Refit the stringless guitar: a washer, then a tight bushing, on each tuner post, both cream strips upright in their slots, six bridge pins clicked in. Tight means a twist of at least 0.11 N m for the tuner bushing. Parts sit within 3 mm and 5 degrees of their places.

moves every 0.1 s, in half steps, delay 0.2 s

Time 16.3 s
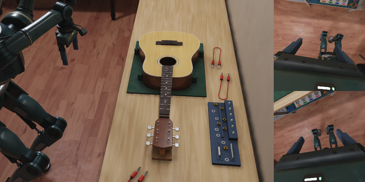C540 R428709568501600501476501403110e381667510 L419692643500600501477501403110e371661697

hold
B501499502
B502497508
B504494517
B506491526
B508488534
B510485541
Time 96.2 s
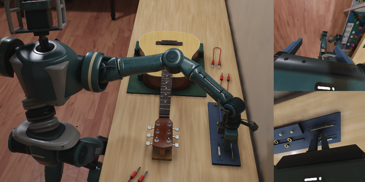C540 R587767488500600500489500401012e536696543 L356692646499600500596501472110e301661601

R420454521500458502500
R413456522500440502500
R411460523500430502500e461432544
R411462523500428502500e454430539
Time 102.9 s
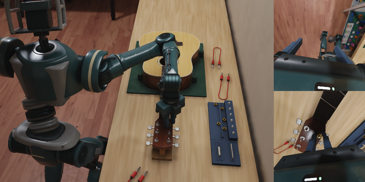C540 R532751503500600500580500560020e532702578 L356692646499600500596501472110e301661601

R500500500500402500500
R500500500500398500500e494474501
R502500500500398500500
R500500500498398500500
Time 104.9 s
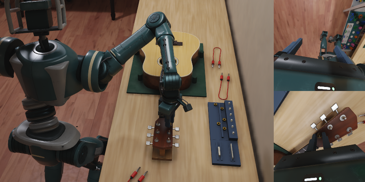C540 R532750503500600500463500407019e521674575 L356692646499600500596501472110e301661601

R500500500500400500500
R500500500498406500500
R500498498498440500500
hold
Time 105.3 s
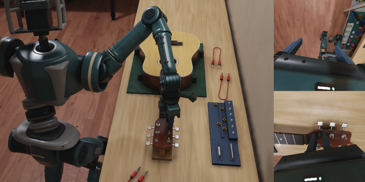C540 R532750503500600500538500407019e517666571 L356692646499600500596501472110e301661601

R500500500
hold
R500500500500500500481
hold
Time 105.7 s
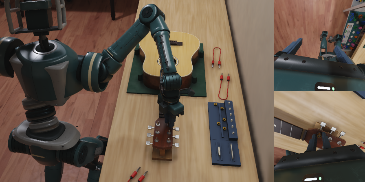C540 R532750503500600500553500415019e516665571 L356692646499600500596501472110e301661601

hold
hold
R500502500500508500500
R500502500500544500500
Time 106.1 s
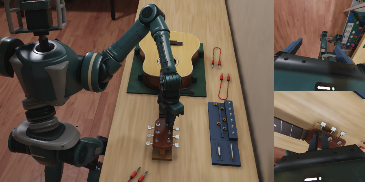C540 R532750503500600500553500415013e516665570 L356692646499600500596501472110e301661601

R500502500500584500500e519528513
R500502500500602500500
R500502500500604500500
R500500500500604500500
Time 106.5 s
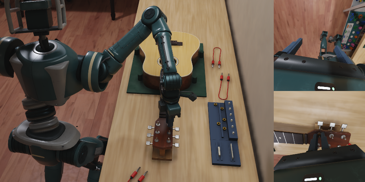C540 R532750503500600500504500400012e519670573 L356692646499600500596501472110e301661601

R500500500500604498500
R500500500500604498500
R502500500500606500500
R502500500500606500500e512528508
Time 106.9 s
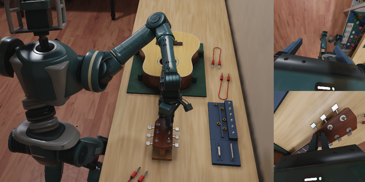C540 R532750503500600500432500427012e524679576 L356692646499600500596501472110e301661601

R502500500500604498500
R500500500500604498500
R500500500500604498500
R500500500500604498500
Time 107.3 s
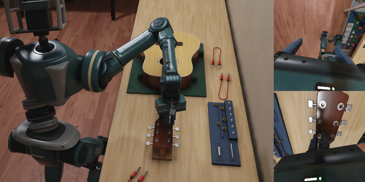C540 R532750503500600500400500498012e527686578 L356692646499600500596501472110e301661601

R500500500500604498500
R500500500500606498500
R500500500500606500500
R500500500500604500500
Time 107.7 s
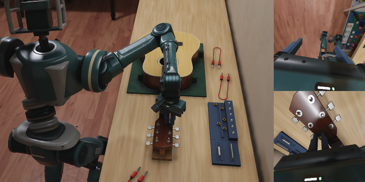C540 R532750503500600500428500570012e529692578 L356692646499600500596501472110e301661601

R500500500500604500500
R500500500500604500500
R500500500500604500500e504514499
R500500500500606498500
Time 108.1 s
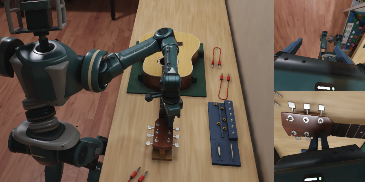C540 R532750503500600500499500600012e531698578 L356692646499600500596501472110e301661601

R500500500500604498500
R500500500500604500500
R500500500500598500500
R500500500500562500500
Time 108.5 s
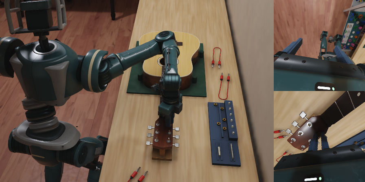C540 R532751503500600500571500571012e532702578 L356692646499600500596501472110e301661601

hold
hold
R500500500500500500500
R500500500500500500510
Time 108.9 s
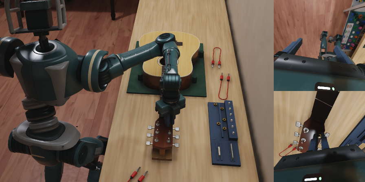C540 R532751503500600500587500549012e532703578 L356692646499600500596501472110e301661601

R500500500500500500507
hold
hold
R500500500500492500500
R500500500500454500500
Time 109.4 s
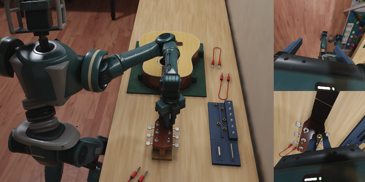C540 R532751503500600500587500549019e532703578 L356692646499600500596501472110e301661601

R500500500500412500500
R500500500500394500500
R500500500500390500500
R500500500500390500500
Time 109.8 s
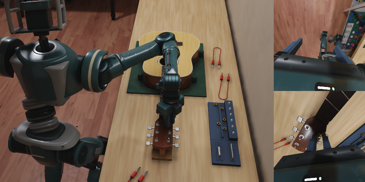C540 R532751503500600500558500582019e531700578 L356692646499600500596501472110e301661601

R500500500498390500500
R500500500498390500500
R500500500500390500500
R500500500500390502500e491470498
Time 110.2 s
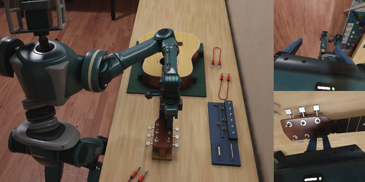C540 R532751503500600500478500598019e530696579 L356692646499600500596501472110e301661601

R500500500498390502500
R500500500500390500500
R500500500500390500500
R500500500500390500500
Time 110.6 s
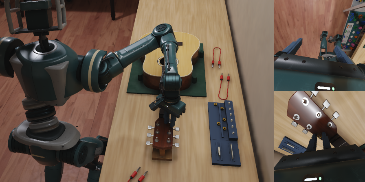C540 R532751503500600500413500550019e528690578 L356692646499600500596501472110e301661601

R500500500500390500500
R500500500500390502500e485464495
R500500500498390502500
R500500500500390500500
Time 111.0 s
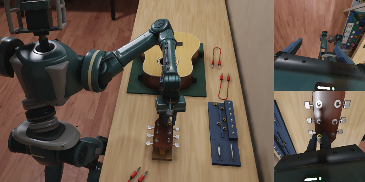C540 R532751503500600500405500469019e525683577 L356692646499600500596501472110e301661601

R500500500500390500500
R500500500500390500500
R500500500500390500500
R500500500500390500500e477458484
